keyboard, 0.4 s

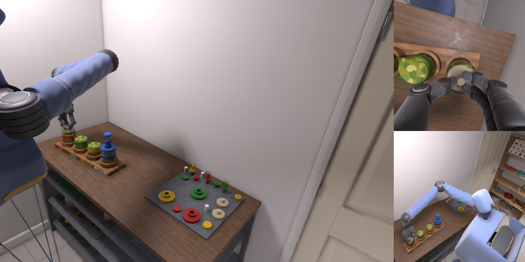R -791 789 1520, -3 100 2, -88 -3 47, 6, tips 0 -15 176, 15 13 178, -15 14 178. Base. Camera 951, 4 44 90, 99 -10 0

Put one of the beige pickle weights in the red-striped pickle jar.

> a1 f7 thumb 0 -10 4 index 0 6 2 middle 0 9 3
